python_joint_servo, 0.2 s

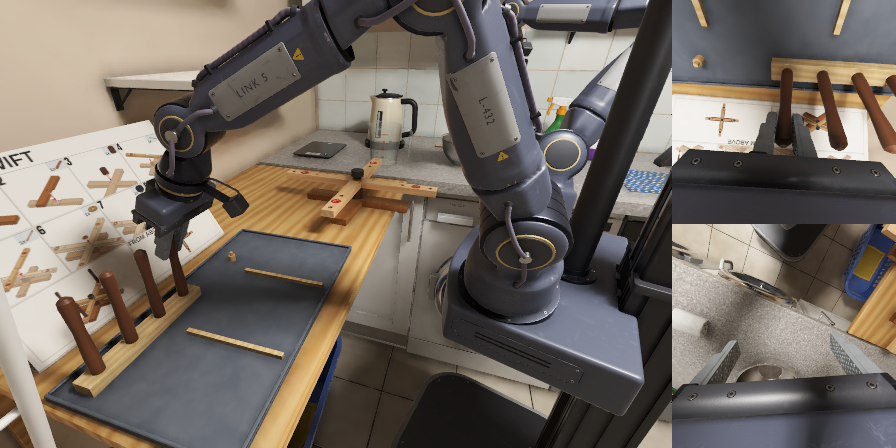R joints -17 -24 -22 106 -29 94 40, 240 -377 257, 0 0 -100, 72 70 0, 110. L joints 17 21 -14 88 -8 36 -12, 522 482 117, 42 12 -90, -27 96 0, 18. Torso joints 530. Base. Camera 30 700 401, 52 -72 -46, -81 -58 -1
right.servo_j([-0.296, -0.417, -0.379, 1.858, -0.505, 1.641, 0.699])
right.gripper.move(0.110)
left.servo_j([0.297, 0.365, -0.244, 1.541, -0.139, 0.635, -0.217])
left.gripper.move(0.018)
torso.move(0.530)
base.move(0.000, 0.000, 0.000)

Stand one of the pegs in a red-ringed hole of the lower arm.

left.gripper.move(0.000)
